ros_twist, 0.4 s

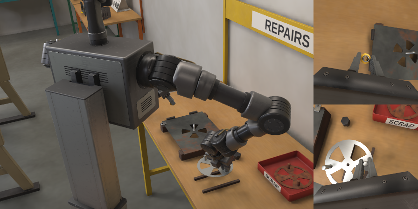R 294 -381 94, 44 -10 -89, -20 -98 1, 12. L 675 89 135, 35 -38 -86, -73 -68 0, 29. Base. Camera -863 -826 1095, 73 49 -48, 51 -85 -9

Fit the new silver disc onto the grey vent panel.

right_twist: {linear: {x: 0.120, y: 0.110, z: 0.038}, angular: {x: 0.00, y: 0.00, z: 0.00}}
right_gripper: {position: 0.000}
left_twist: {linear: {x: 0.000, y: 0.000, z: 0.000}, angular: {x: 0.00, y: 0.00, z: 0.00}}
left_gripper: {position: 0.000}
cmd_vel: {linear: {x: 0.000, y: 0.000}, angular: {z: 0.000}}
